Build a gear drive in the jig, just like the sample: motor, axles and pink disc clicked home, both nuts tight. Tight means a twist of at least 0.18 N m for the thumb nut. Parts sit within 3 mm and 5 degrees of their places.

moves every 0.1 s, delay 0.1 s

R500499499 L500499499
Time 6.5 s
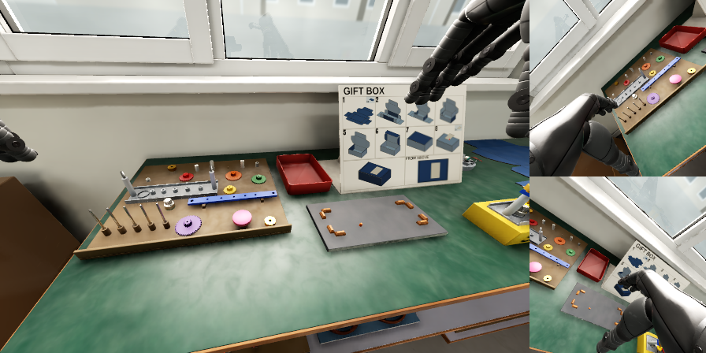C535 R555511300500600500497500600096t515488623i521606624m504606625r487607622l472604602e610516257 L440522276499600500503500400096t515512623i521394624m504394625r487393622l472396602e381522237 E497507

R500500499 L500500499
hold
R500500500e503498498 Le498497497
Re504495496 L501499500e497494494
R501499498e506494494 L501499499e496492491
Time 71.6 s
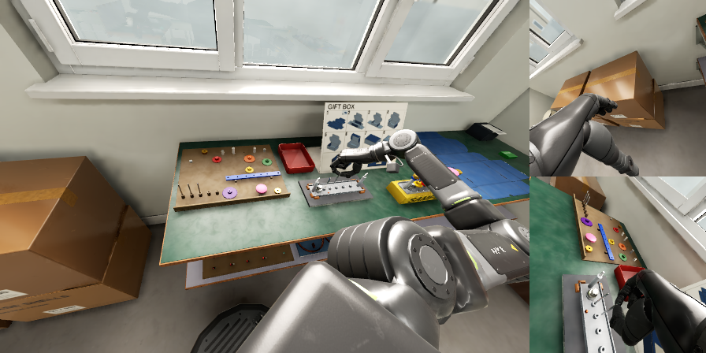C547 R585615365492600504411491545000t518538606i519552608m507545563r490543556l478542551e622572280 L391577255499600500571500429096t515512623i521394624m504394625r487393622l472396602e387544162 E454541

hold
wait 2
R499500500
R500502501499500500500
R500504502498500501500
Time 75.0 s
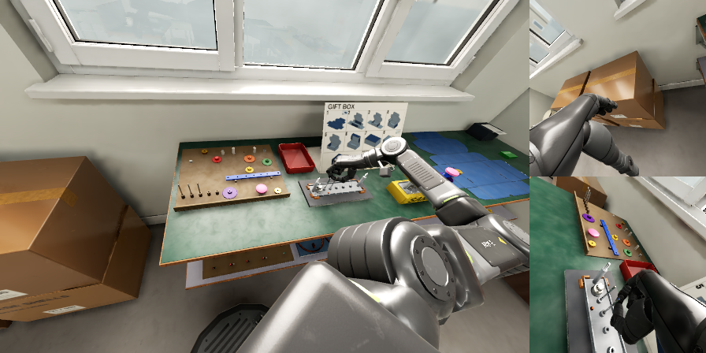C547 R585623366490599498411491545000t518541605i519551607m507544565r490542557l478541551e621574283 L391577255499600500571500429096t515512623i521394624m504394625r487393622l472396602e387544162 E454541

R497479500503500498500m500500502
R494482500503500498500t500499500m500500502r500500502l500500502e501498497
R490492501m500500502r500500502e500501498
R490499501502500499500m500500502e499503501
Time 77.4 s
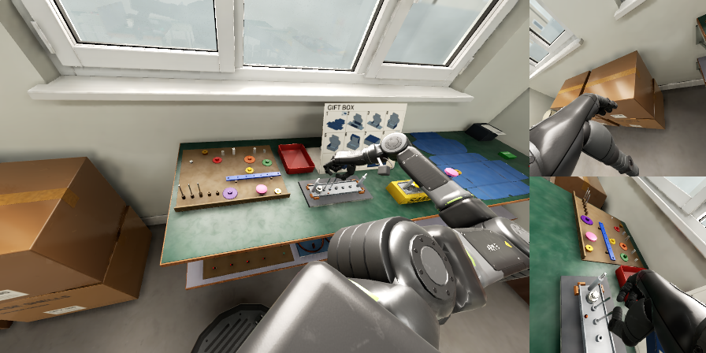C546 R582618367493600504411491545003t517535605i518560608m507544575r490540566l479539560e622573282 L391578255500600500571500429096t515512623i521394624m504394625r487393622l472396602e387544162 E454541

R499503499t500494504
R499504500
R499505501
R500504502
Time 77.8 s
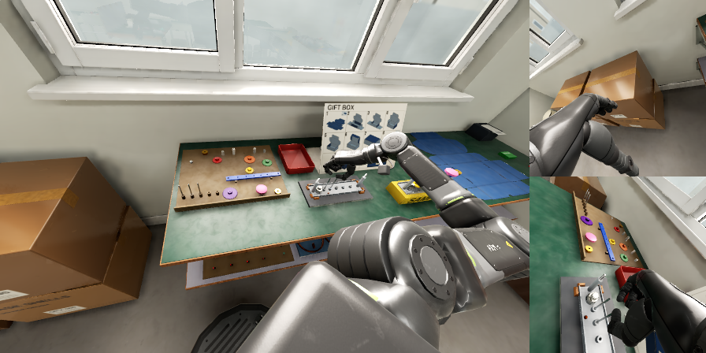C546 R581618367493600504411491545005t517532607i518560608m507544575r490540566l479539560e622573282 L391578255500600500571500429096t515512623i521394624m504394625r487393622l472396602e387544162 E454541

R501504501
R502504501t500497502
R502504500
R502504499
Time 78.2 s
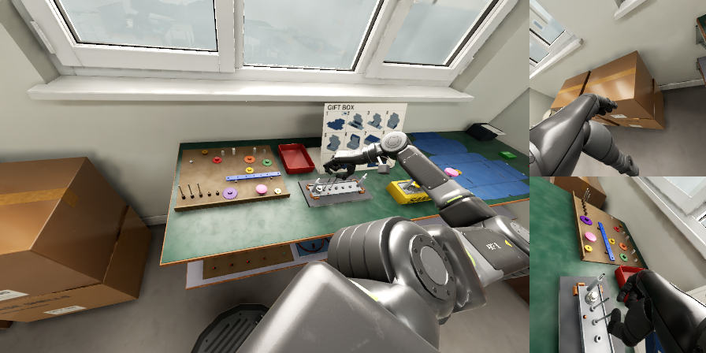C546 R582618367493600504411491545005t518532606i518560608m507544575r490540566l479539560e621573282 L391578255500600500571500429096t515512623i521394624m504394625r487393622l472396602e387544162 E454541

R502504498t499498501
R501504497t499498501
R499504497t500498501
Rt500498501
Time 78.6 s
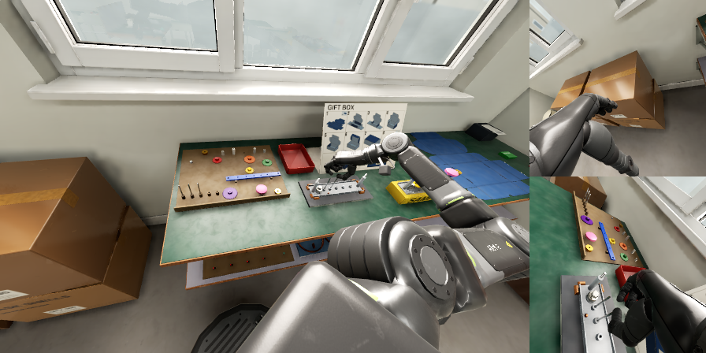C546 R582618367493600504411491545004t517533605i518560608m507544575r490540566l479539560e622573281 L391578255500600500571500429096t515512623i521394624m504394625r487393622l472396602e387544162 E454541

R498503498t500498501
R497503499t501498501
R497504500t501498501
R498503501t501498501
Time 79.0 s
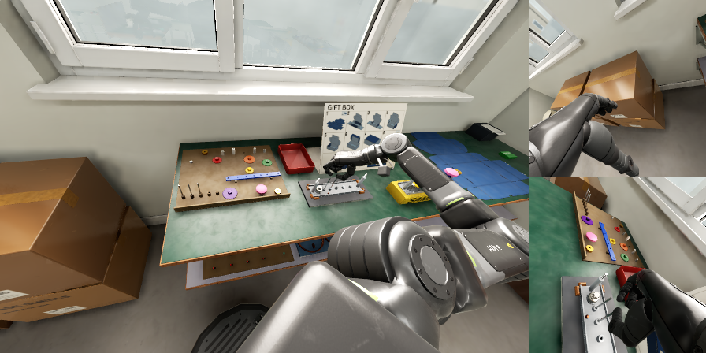C546 R581618366493600504411491545004t517534604i518560608m507544575r490540566l479539560e622573281 L391578255499600500571500429096t515512623i521394624m504394625r487393622l472396602e387544162 E454541

R500503502t501498501
hold
R501504500
R501504499
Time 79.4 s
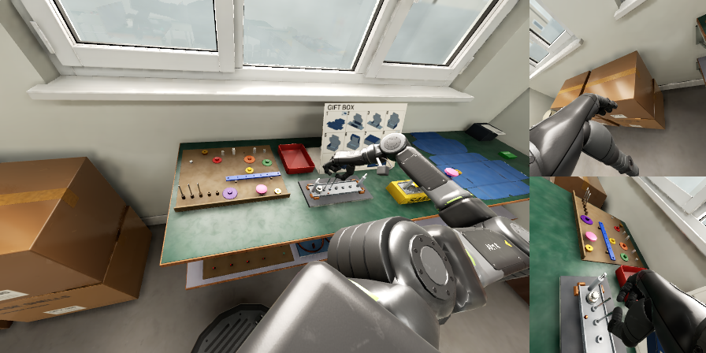C546 R581619367493600504411491545003t518534603i518560608m507544575r490540566l479539560e621573282 L391578255499600500571500429096t515512623i521394624m504394625r487393622l472396602e387544162 E454541

Rt500497502
hold
R500503499
hold
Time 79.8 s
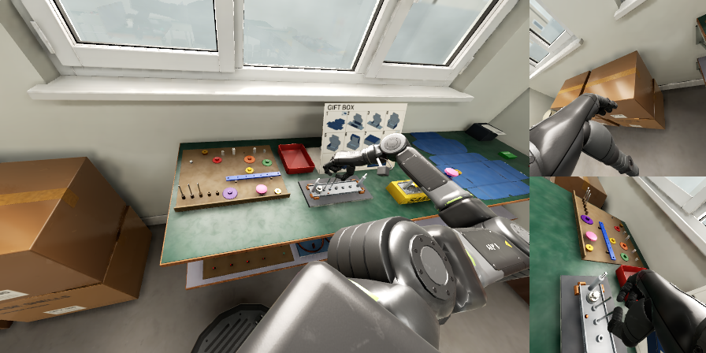C546 R582619367493600504411491545003t518534602i518560608m507544575r490540566l479539560e621573282 L391578255500600500571500429096t515512623i521394624m504394625r487393622l472396602e387544162 E454541

R500501500t500497503
R500497501t500496503
R499496501499501500500
R499497501
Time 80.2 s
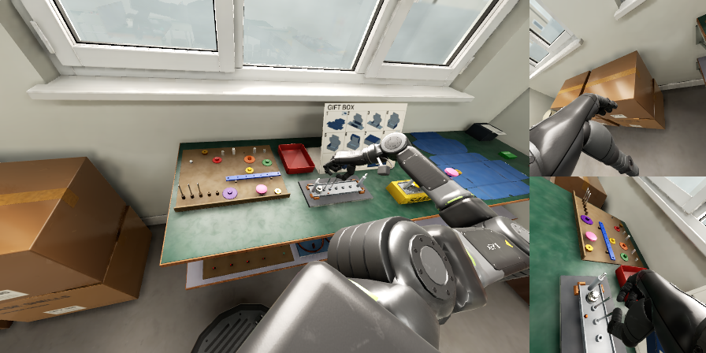C546 R582618367493600504411492545006t518531604i518560608m507544575r490540566l479539560e621573282 L391578255499600500571500429096t515512623i521394624m504394625r487393622l472396602e387544162 E454541

Rt499500500
Rt500502501
Rt500503501
R500496500t500500502i499502500
R502492500
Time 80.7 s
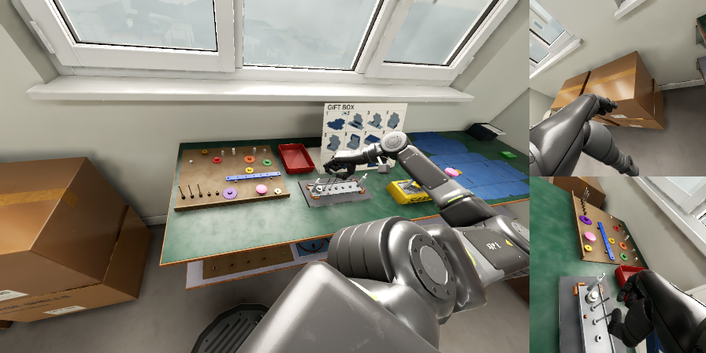C546 R582618367492600504411492546005t517532605i518560608m507544575r490540566l479539560e621573282 L391578255499600500571500429096t515512623i521394624m504394625r487393622l472396602e387544162 E454541

R504491500i500502500
R507494500501500500500
R508498500
hold
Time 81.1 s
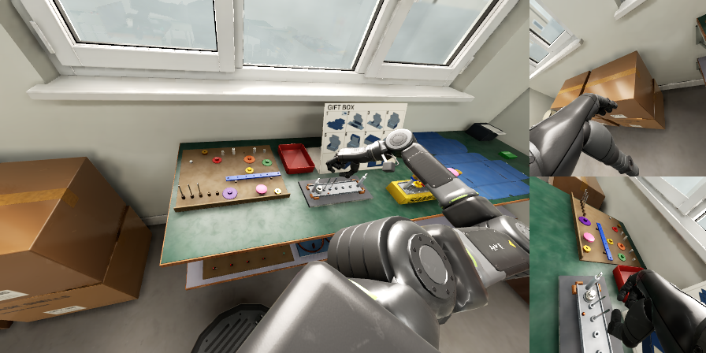C546 R584615367492600504411491546007t517531607i518563608m507544575r490540566l479539560e622572281 L391578255499600500571500429096t515512623i521394624m504394625r487393622l472396602e387544162 E454541

hold
hold
R497506497
R496513495
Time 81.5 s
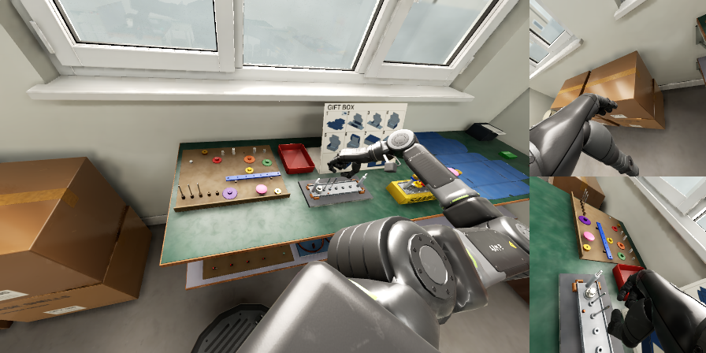C546 R585616367492600504411491546007t517531607i518563608m507544575r490540566l479539560e622572281 L391578255499600500571500429096t515512623i521394624m504394625r487393622l472396602e387544162 E454541

R497515496
R499513499499500500500
R499508500
hold
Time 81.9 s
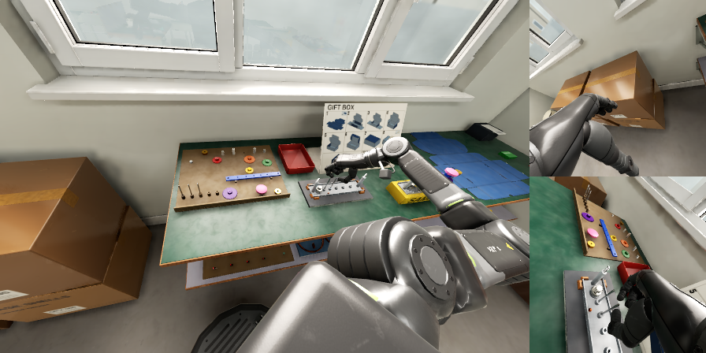C546 R584621366492600504411491546007t517531607i518563608m507544575r490540566l479539560e621574280 L391578255499600500571500429096t515512623i521394624m504394625r487393622l472396602e387544162 E454541

hold
hold
Rt500505500i500495500
hold
Ri500494500
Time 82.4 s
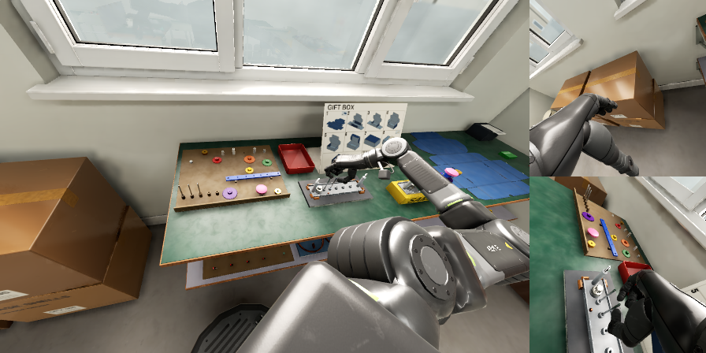C546 R584622366492600503411492546004t517533607i518561608m507544575r490540566l479539560e621574280 L391578255499600500571500429096t515512623i521394624m504394625r487393622l472396602e387544162 E454541

Ri501494500
Ri501494500
Rt501501499i501494499
Rt500503499
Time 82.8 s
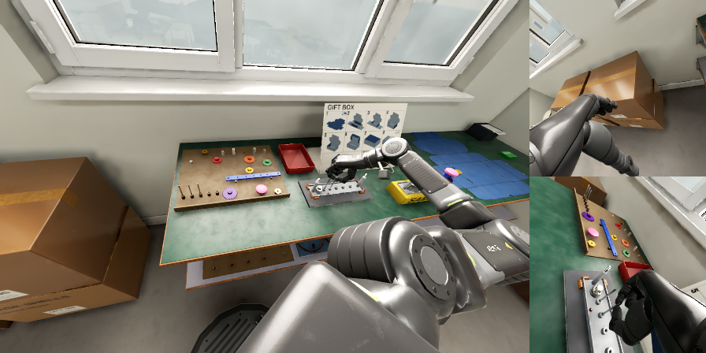C546 R584622366492600503411492546000t517536607i519554609m507544575r490540566l479539560e621574280 L391578255499600500571500429096t515512623i521394624m504394625r487393622l472396602e387544162 E454541

Rt500499499i500499499
Rt501505497i501495496m500500498r500500499l500500499
Rt501510494i502489493m500500497r500500497l500500497
Rt502515492i503487491m500500497l501500497
Rt502514492m500500497r500500497
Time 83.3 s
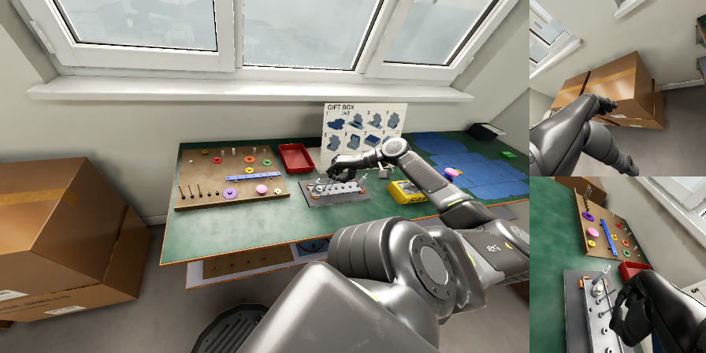C546 R584622366492600503411492546000t517537606i519551607m507544574r490540566l479539559e621574280 L391578255499600500571500429096t515512623i521394624m504394625r487393622l472396602e387544162 E454541

Rt502515492i503486491m500500497r500500497l501501498
Rm500500497l500500498
Rt502515491m500500497r500500497l500500498
Rm500500497r500500497l500500498
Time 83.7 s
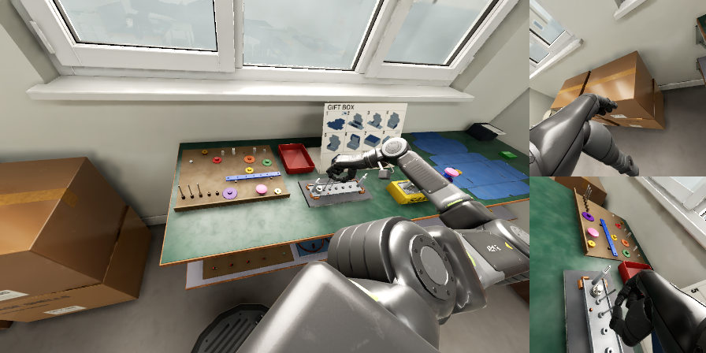C546 R584622366492600503411492546000t517537606i519551608m507544570r490540562l479540556e621574280 L391578255499600500571500429096t515512623i521394624m504394625r487393622l472396602e387544162 E454541

hold
R500500500m500500497r500501497l500501498
R502500502
R502502502m500500497l500501498
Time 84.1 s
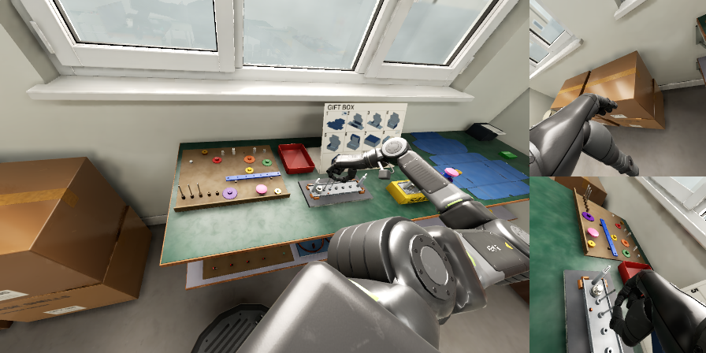C546 R584622366492600503411492546000t517537606i519551608m507544566r490541558l479540553e621574280 L391578255499600500571500429096t515512623i521394624m504394625r487393622l472396602e387544162 E454541

R501504502
R501506500m500501498r499501499l500501499
R500507500
R500506500
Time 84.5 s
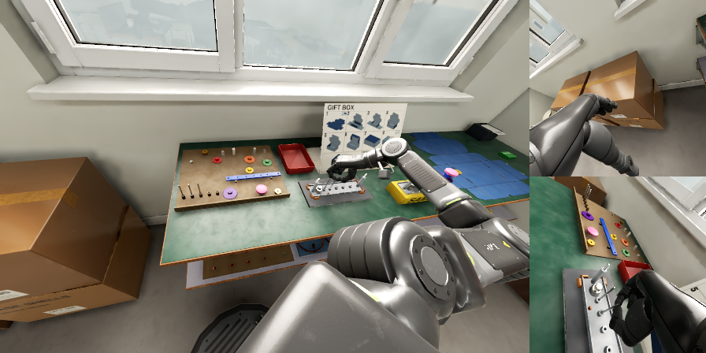C546 R585623367492600504411491546000t517537606i519551608m507544563r490542556l478542551e621574281 L391578255500600500571500429096t515512623i521394624m504394625r487393622l472396602e387544162 E454541

R500505500
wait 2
R500500501
hold
R499500501
